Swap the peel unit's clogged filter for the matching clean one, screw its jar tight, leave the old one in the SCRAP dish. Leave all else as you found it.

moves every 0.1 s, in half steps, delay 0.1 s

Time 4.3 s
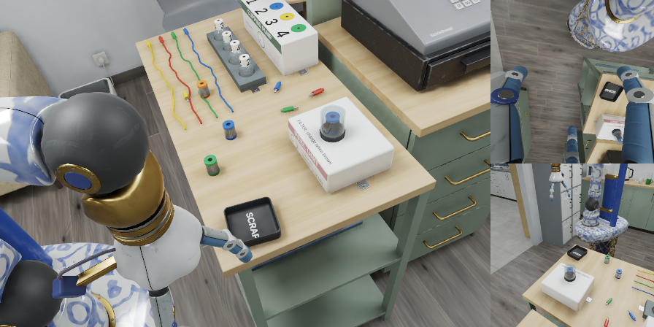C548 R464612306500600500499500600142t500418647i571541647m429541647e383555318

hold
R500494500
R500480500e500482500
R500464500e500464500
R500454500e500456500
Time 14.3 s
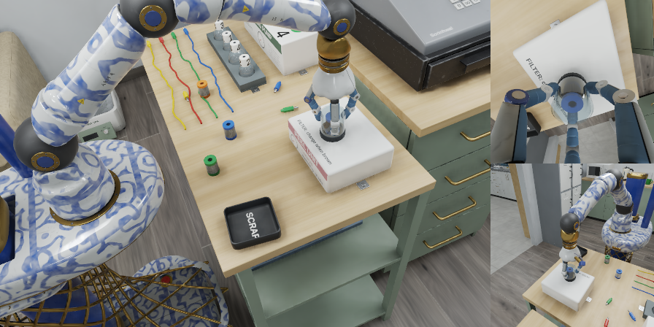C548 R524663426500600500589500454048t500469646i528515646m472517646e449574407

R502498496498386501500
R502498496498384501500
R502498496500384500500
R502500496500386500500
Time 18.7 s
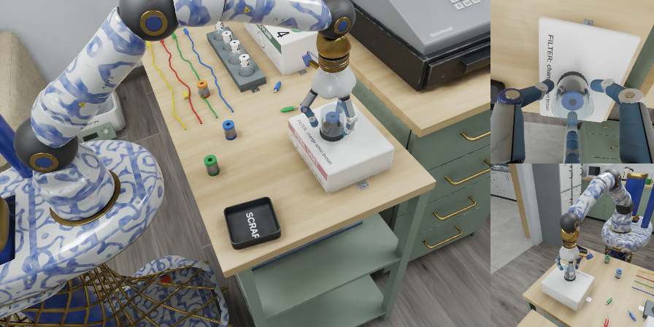C548 R524662426500600500600500491065t500460647i535520647m464521647e449574405

R500498500502612499500
R500498500499612498500
R500500500499612498500
R500500500500612500500
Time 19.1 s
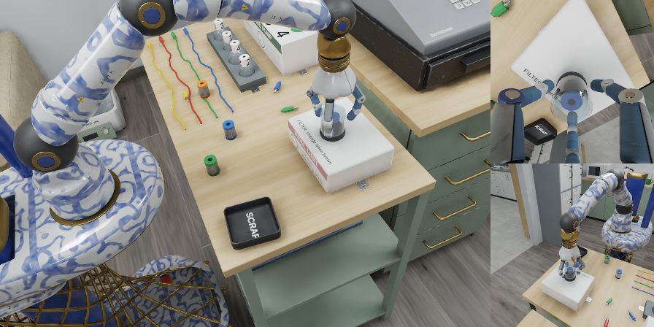C548 R524662426500600500558500419065t500460647i535520647m464521647e448574410

R499500498500612500500
R500500500499612498500
R498500501499612498500
R498498501502612499500
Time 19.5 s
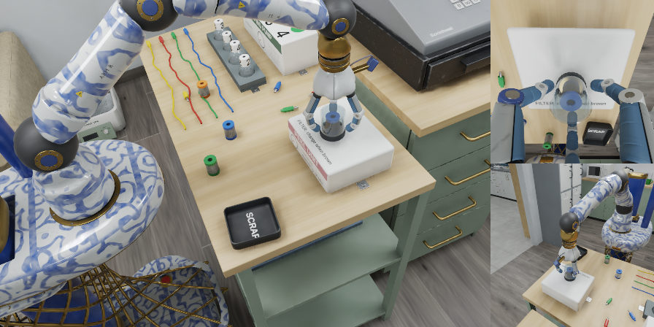C548 R524662426500600500466500406065t500460647i535520647m464521647e447575416

R500498500502608499500
R500500500500602500500
R500500500500578500500
R500500500499552498500
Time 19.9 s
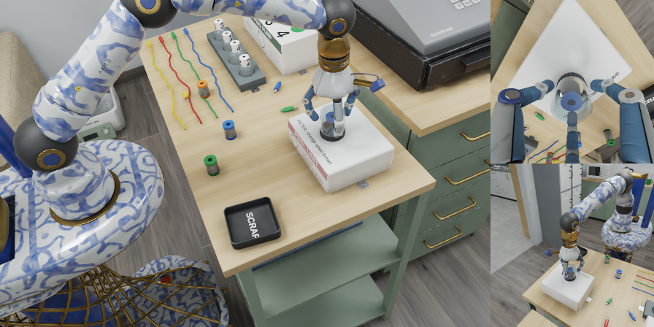C548 R524662426500600501412500452065t500460647i535520647m464521647e446576420

R500498497498526501500
R500498500500508500500
R500500500
hold
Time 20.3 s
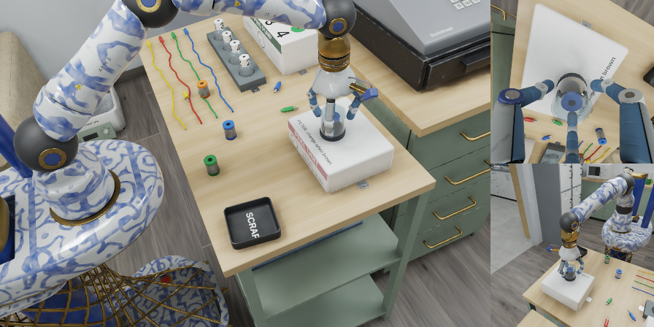C548 R524662426500600500403500476065t500460647i535520647m464521647e446577421

Rt500503500i497499500m502499500
Rt500505500i496498500m504497500
Rt500505500i496498500
Rt500505500i496497500m504497500
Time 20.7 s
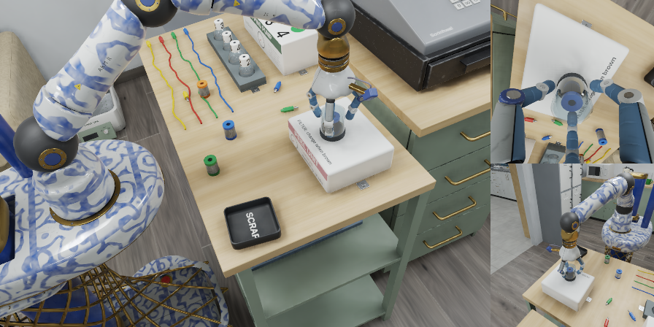C548 R524662426500600500403500476061t500462647i533519647m466520647e446577421

Rt500505500i496497500m504498500
Rt500505500i496497500m504498500
Rt500500499i496498500m500501500
Rt500507498i493496498m507496498
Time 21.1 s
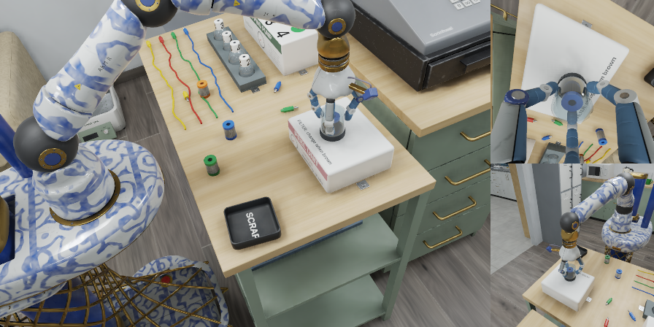C548 R524662426500600500403500475051t500467647i528516647m470517646e446577421

Rt500519493i478488490m522487491
Rt500530487i466481480m535480481
R500500500500496500500t500532485i463479477m538478477
R500498500500480500500i464479477
R500498500498458501500
R500498500498430501500
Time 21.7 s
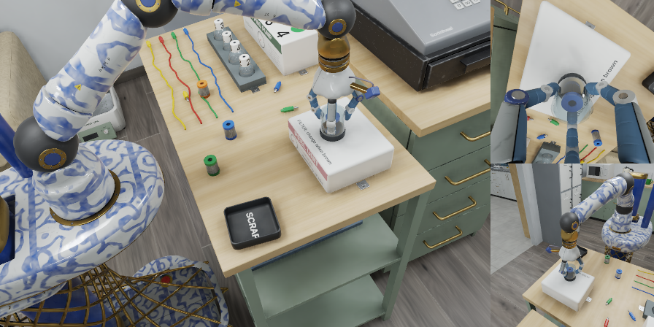C548 R524663426500600500406500465048t500469646i527516646m471517646e446577421

R499498498500406500500
R499498498500396500500
R499498498500392500500
R499498498498390501500
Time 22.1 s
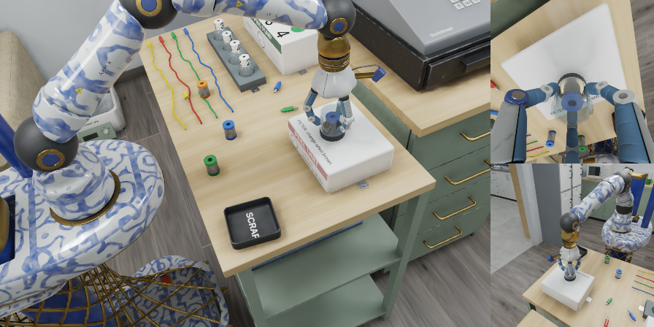C548 R524662426500600500453500412048t500469646i527516646m471517646e447576417

R499498498498390501500
R498498497501392502500
R499498496501390502500
R499498496498390501500
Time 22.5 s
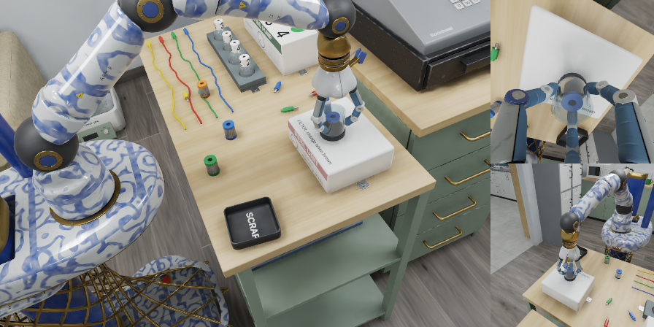C548 R524662426500600501535501406048t500469646i527515646m472517646e448574412

R499500496498390501500
R499500496500390500500
R499500496500390500500
R500500497500390500500
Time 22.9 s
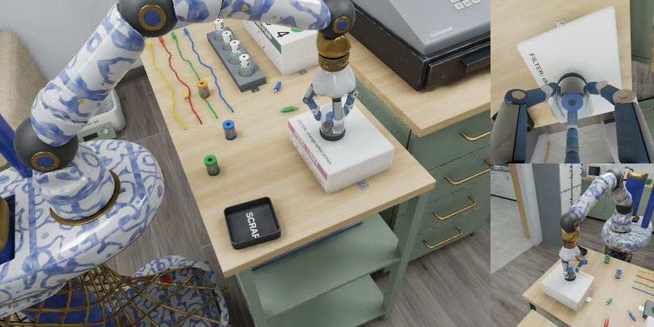C548 R524662427500600500593500464048t500469646i527515646m472517646e449574407

R502500496498390501500m535478478
R502500496498392501500
R502500496500392500500
R502500496500392500500
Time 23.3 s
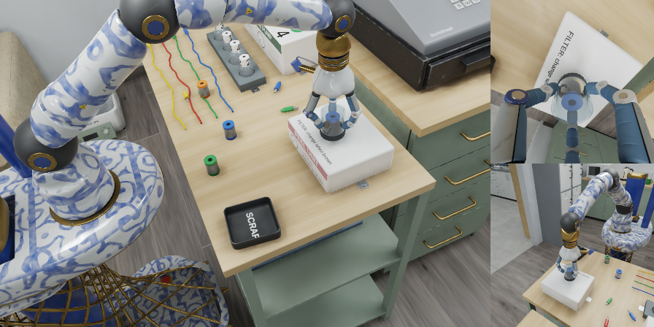C548 R524662426500600500589500546048t500469646i527515646m471517646e450574403

R502500496500390500500
R503500498500390500500
R503500498498390501500
R503500498498390501500e510510473
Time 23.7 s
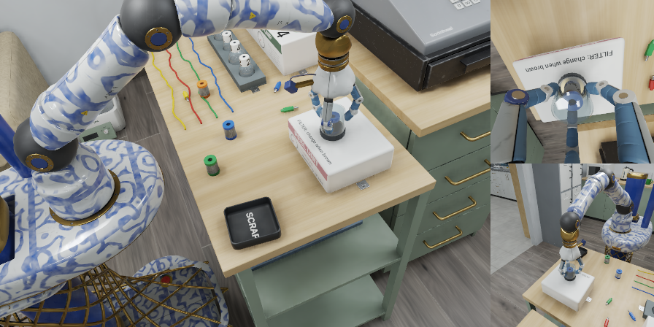C548 R524662426500600500524500597048t500469646i527516646m472517646e451575398

R502500499500392500500
R502500499500390500500
R502500499500390500500
R502500499501390502500
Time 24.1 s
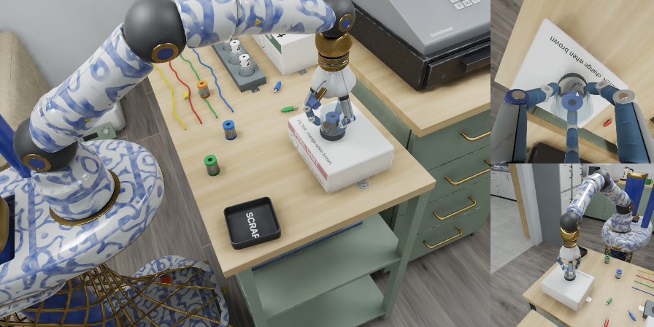C548 R524662426500600500443500582048t500469646i527516646m471517646e453576392

R502500499500392500500
R500500500500396500500
R500500500500402500500
R500500500500424500500
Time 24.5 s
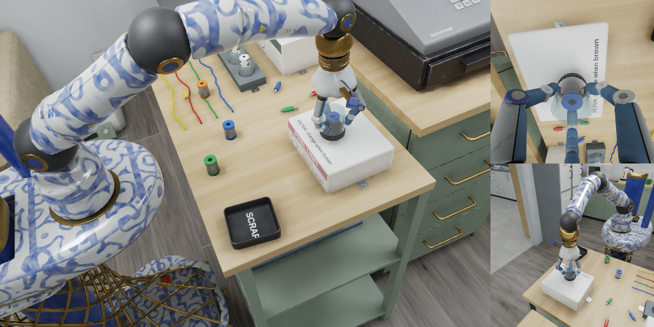C548 R524661426500600500401500515048t500469646i527516646m471517646e455578388

R500498500500446500500
R500496500498458501500
R500494500500466500500i465478477m536477477
R498496501500480500500
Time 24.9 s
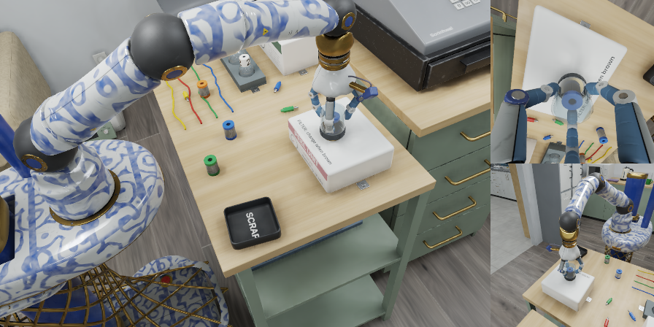C548 R524661426500600500403500474048t500469646i527516646m471517646e455580386

hold
hold
hold
R500480500500502500500t500528487i467480480m533479480
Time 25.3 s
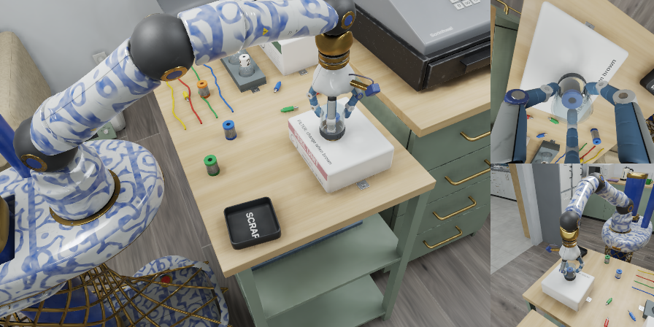C548 R524661426500600500405500469048t500469646i527516646m471517646e455580386

R500458500500504500500t500524491i472483485m528481485
R500436500500506500500t500521492i475485487m525483487
R500426503500508500500t500519493i478486489m522485489
R499438516500516500500t500518494i480487491m521486491
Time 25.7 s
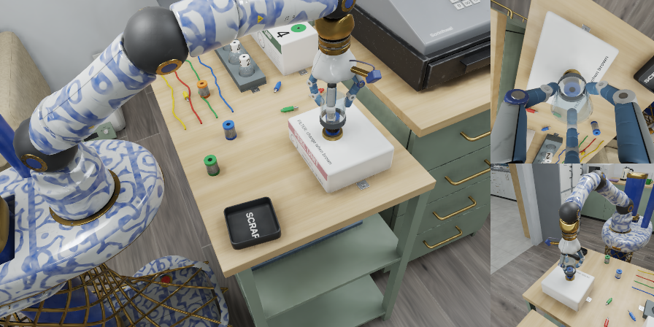C548 R524650426500600500404500472048t500468646i527516646m471516646e454577386

R501460532500528500500t500516495i481488492m520487492
R505482556500544500500i482489492m519487492
R504498575500556500500t500515495i483489493m518488493
R503516568500550500500i484490493m517488493
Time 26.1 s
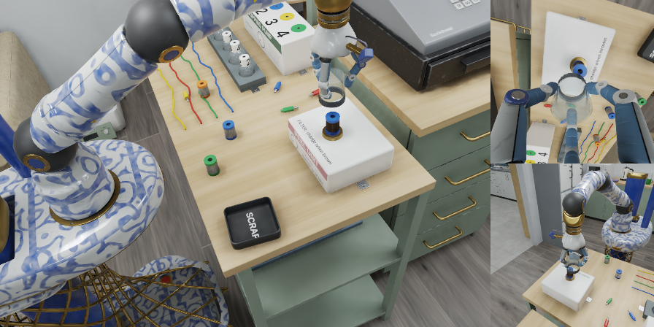C548 R524643435500600500400500498049t500468647i527515646m471516646e453577393

R502534546500536500500m517489493
R501556524500520500500t500515495
R500570510i485490494
R500566503t500514496
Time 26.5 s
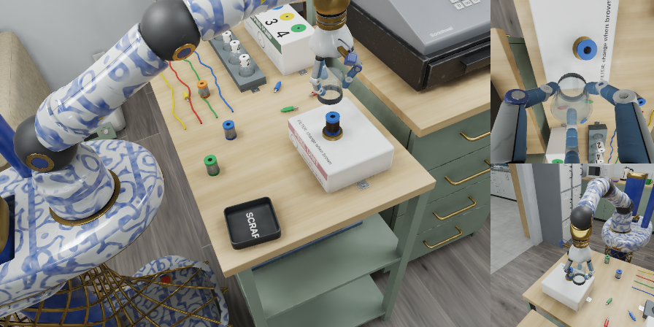C548 R525652444499600500402499522049t500467647i527515646m470516646e456582401

R500552500m516489494e509516488
R499534498
R500522497
R500510500
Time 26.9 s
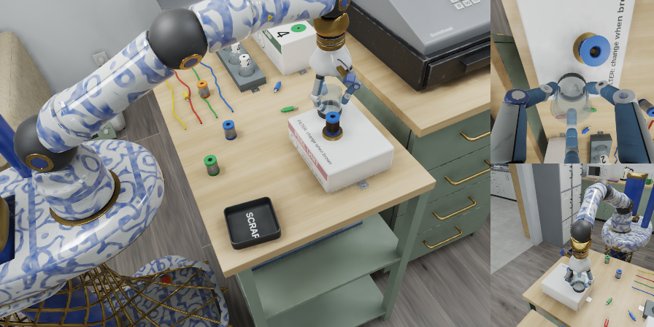C548 R525663444500600500402500522049t500467647i528515646m470516646e458586400

hold
hold
Rt500507498i492495497m508494497
R500504500500498500500t500499500i499500500m501500500
R500504500500496500500i501500500m499500500
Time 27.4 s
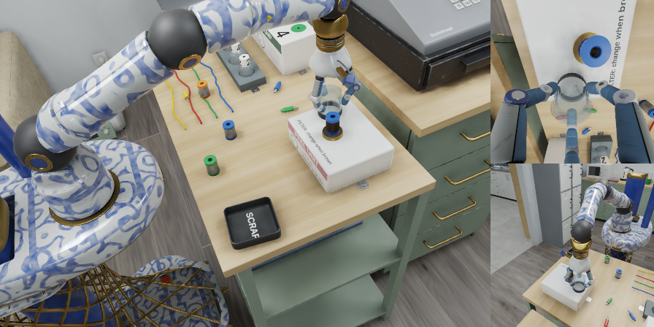C548 R525663444500600500402500521050t500467647i528516646m470516646e458586400

R500500500500494500500t500498500i501500500m499501500
R500484500t500498500i502501500m498501500
R500462500t500498500i502501500m498501500
R499442498t500496500i504503500m497502500
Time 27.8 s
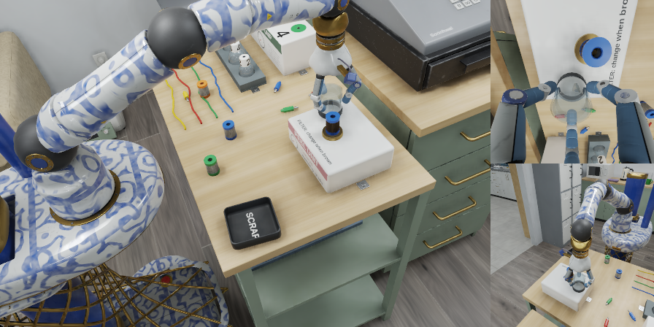C548 R525659444500600500402500519056t500464647i530517646m468518646e457584400

R499436496500496500500t500497500m498502500
R500452480498484501500m499501500
R498472461500472503500
R497488440501456502500
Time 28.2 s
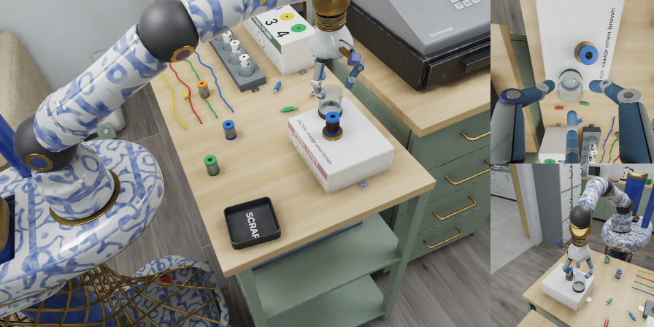C548 R525649441500600500401500510062t500461647i533519646m466519646e456581399

R496496428500446500500
R496500438500452500500
R496500455498466501500
R498500477498482501500
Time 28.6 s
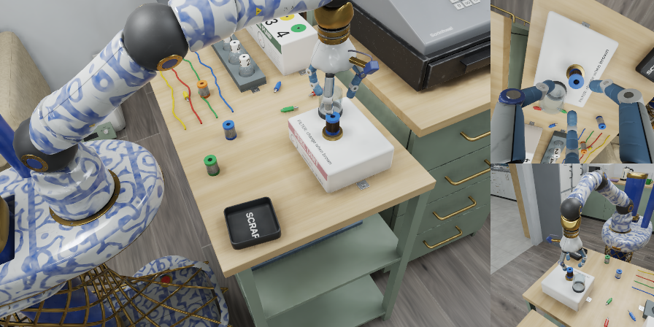C548 R524648428500600500403500475062t500461647i534519646m466519646e454577388

hold
hold
hold
R500516500t500503500i498499500m502499500
R500534500t500506500i496498500m504498500
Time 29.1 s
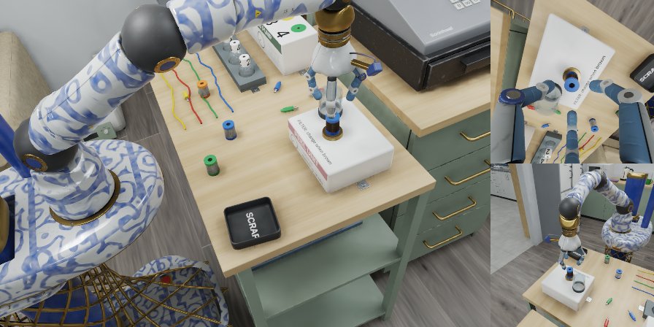C548 R524648426500600500405500470062t500461647i534519646m466519646e453577386

R500546500m504498500
R500550500t500506500i496498500m504498500
R500544500t500506500i496498500m504498500
R500534500t500506500i496498500m504498500
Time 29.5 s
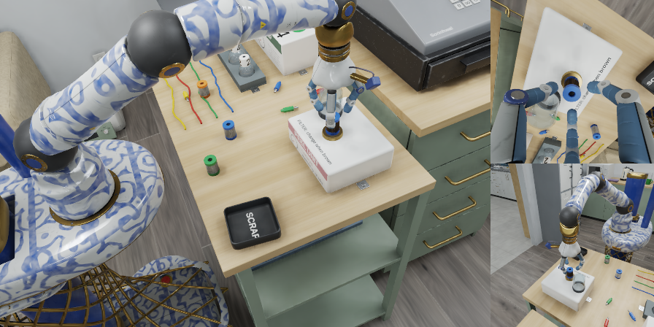C548 R524658426500600499405500470052t500467647i530517646m470517646e455579386

R498520501t500506500i496498500m504498500
Rt500506500i496498500m504498500
Rt500506500i496498500m504498500
Rt500506499i496498500m504498500
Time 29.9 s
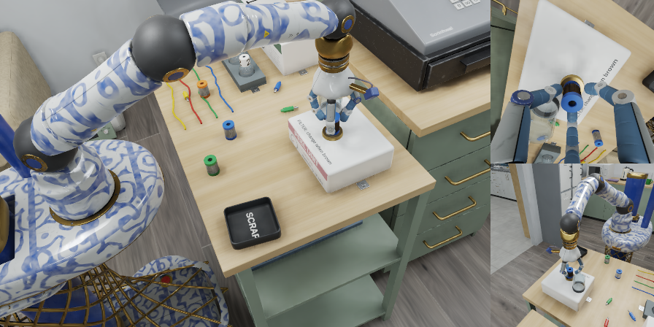C548 R524663426500600500405500470040t500475647i525515646m474515646e456581386

Rt500503499i496498500m504498500
Rt500500499i496498500m504498500
Ri496498500m504498500
Ri496497500m504498500
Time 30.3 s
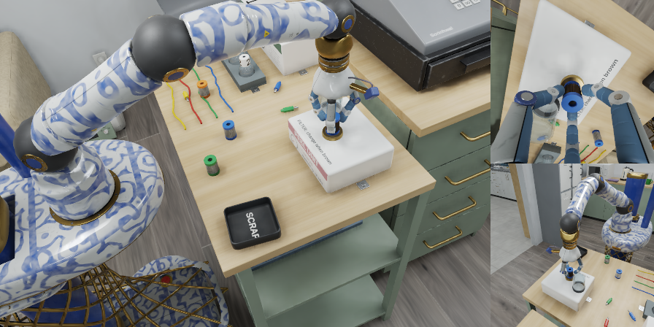C548 R524663426500600500405500470031t500478647i521512646m479512646e456581386

Ri496497500m504498500
Rt500505499i495497498m505497498
Rt500511496i488493493m513493493
Rt500516492i481489488m520489488
R500484500i481489489m519489489
